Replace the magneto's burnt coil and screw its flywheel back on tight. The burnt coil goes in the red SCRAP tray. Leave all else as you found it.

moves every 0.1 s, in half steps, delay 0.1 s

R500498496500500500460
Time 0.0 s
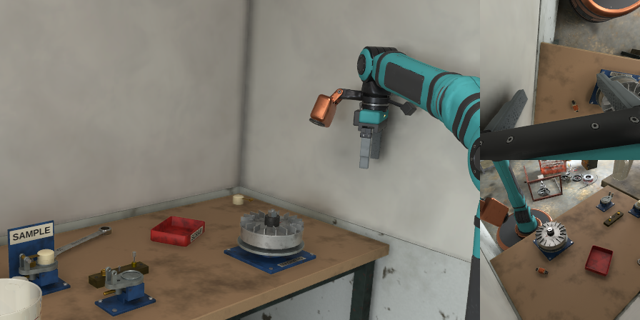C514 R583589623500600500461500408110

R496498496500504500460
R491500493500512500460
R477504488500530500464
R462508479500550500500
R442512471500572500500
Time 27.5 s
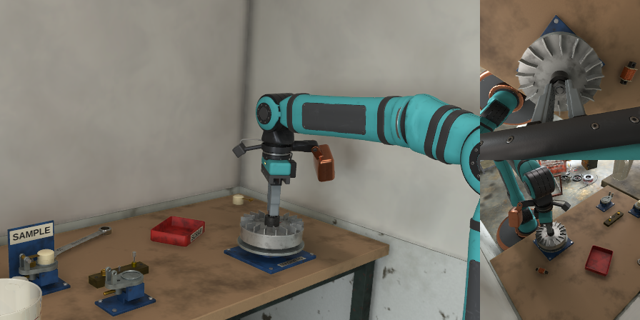C514 R525616599500600500477500597018

R500496498500370500500
R500496498500370500500
R500496498500368500500
R500496498500368500500
R500496498500368500500
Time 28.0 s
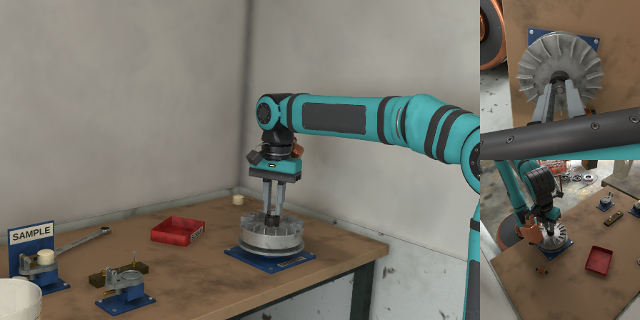C514 R525616599500600500406500533018

R500496498500370500500
R500496498500370500500
R500496498500370500500
R500496498500368500500
R500494498500368500500
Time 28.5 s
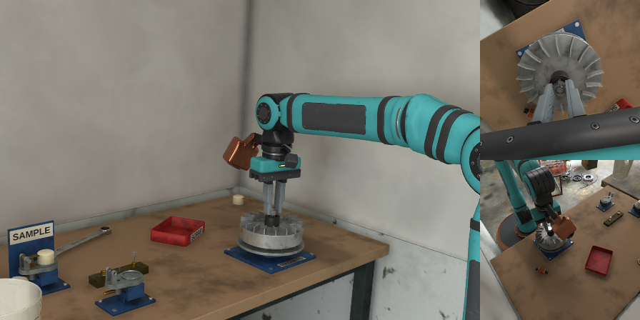C514 R525616599500600500422500438018

R500494498500368500500
R500494498500370500500
R500494498500370500500
R500494498500370500500
R500494498500370500500
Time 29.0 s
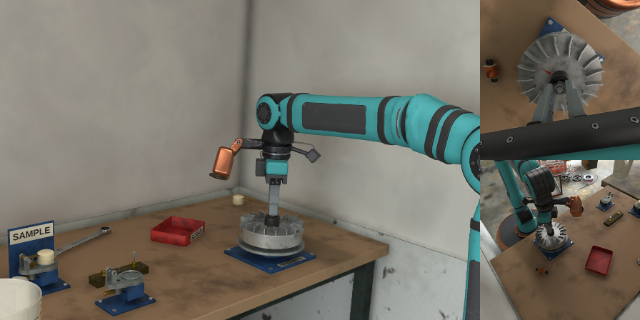C514 R525616599500600500511500401018

R500494498500370500500
R500494498500368500500
R500494498500368500500
R500494498500368500500
R500494498500370500500
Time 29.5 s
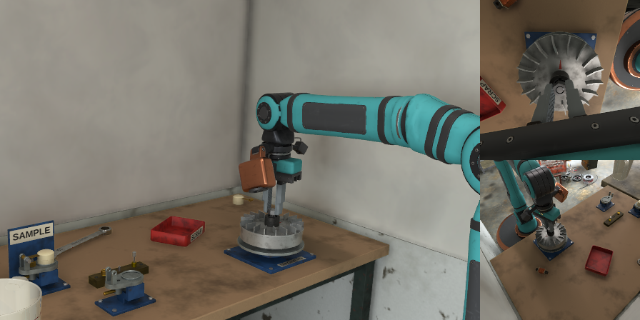C514 R525615599500600500590500456018

R500494498500370500500
R500494498500394500500
R500494498500436500500
hold
hold
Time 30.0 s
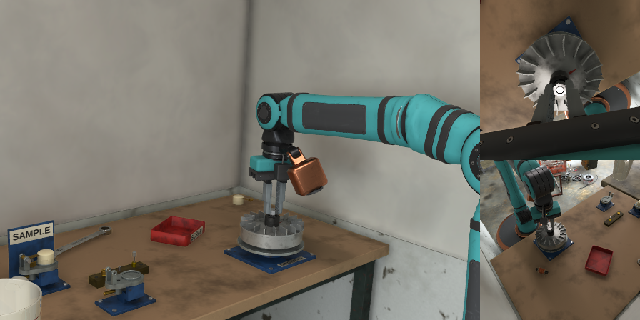C514 R525615599500600500592500540018

hold
R500498498500500500500
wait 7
R500498498500500500511
hold
hold
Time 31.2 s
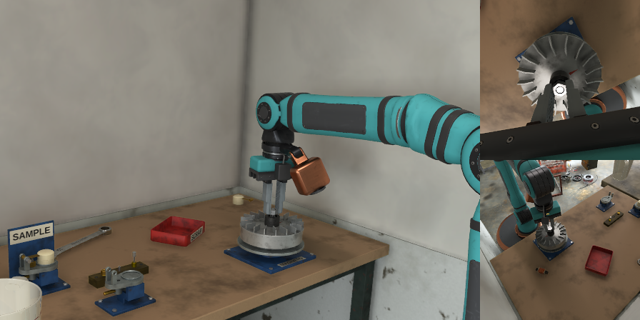C514 R525615599500600500591500542029

R502496496500528500500
R502494496500570500500
R502494498500608500500
R502496498500624500500
R502496498500628500500
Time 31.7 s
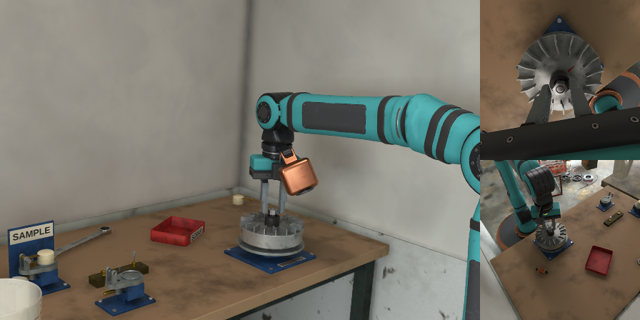C514 R525615599500600500599500510030

R502498498500630500500
R500496498502632500500
R500498498502632500500
R500498496502632502500
R502498496500630502500
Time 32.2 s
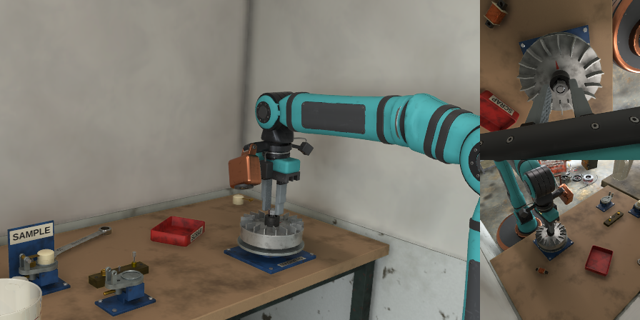C514 R525615599501600500562500422030

R502498496500630502500
R502498498500630500500
R500498498502630500500
R500498498502630500500
R500496498502630500500
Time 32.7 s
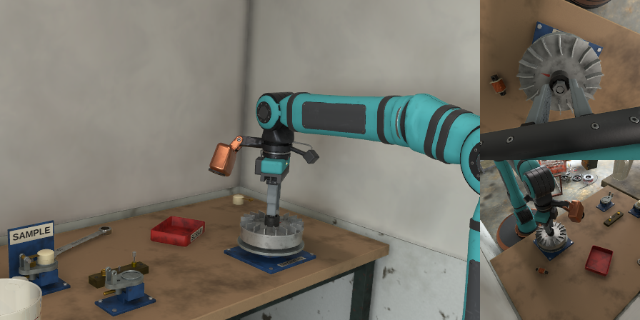C514 R525615599500600500467500405030

R502498498500632500500
R502498498500632500500
R500498496500630500500
R500496496502630500500
R500496496502630500500
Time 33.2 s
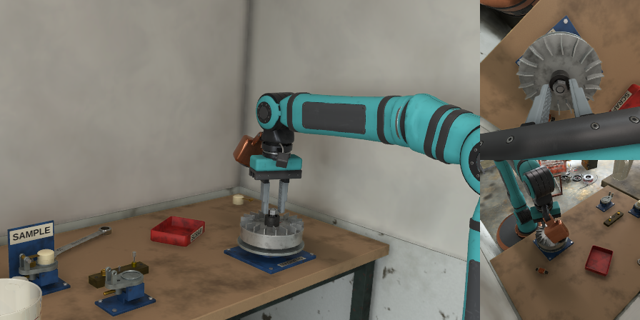C514 R525615599500600500403500477030

R502498498500630500500
R500498498500630500500
R500498498500630500500
R500498498500632498500
R502498498500632500500
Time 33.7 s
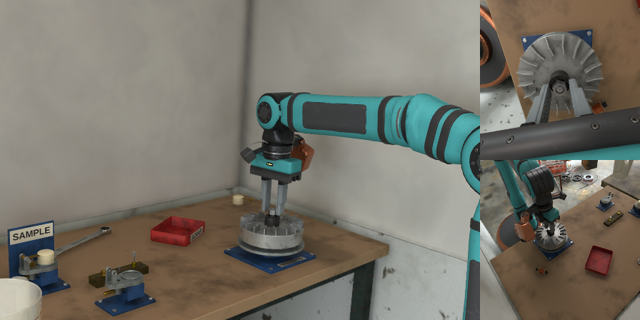C514 R525615599500600500428500570030

R502498498500630500500
R500498498500606500500
R500498496500564500500
R500498498
hold
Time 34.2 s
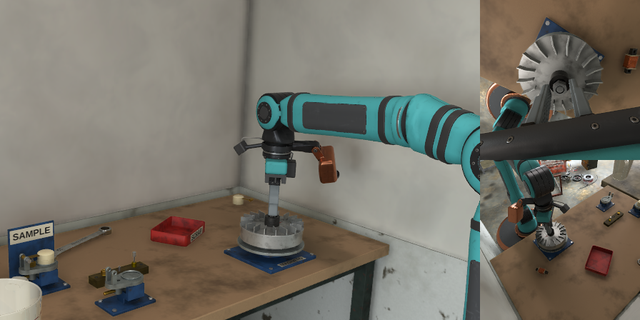C514 R525615599500600500508500600030

hold
hold
R500498498500500500471
hold
hold
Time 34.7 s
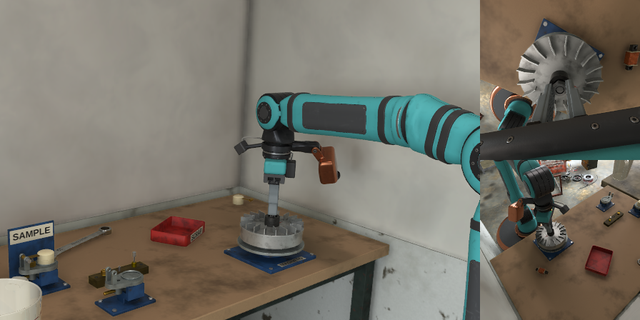C514 R525615599500600500509500600019

hold
R502498498500476500500
R502498498500432500500
R502496498500392500500
R502496498500374500500
R500496498500370500500
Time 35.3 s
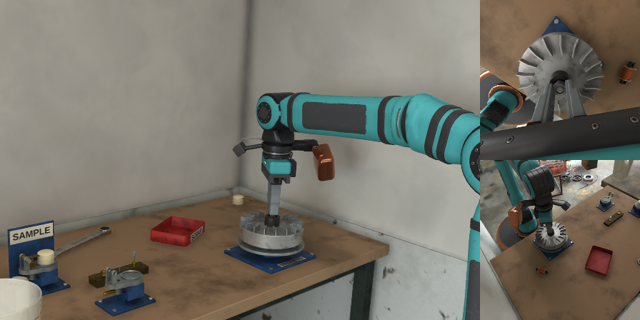C514 R525615599500600500477500597018

R500496498500370500500
R500496498500368500500
R500496498500370500500
R502496498500370500500
R502496498500370500500
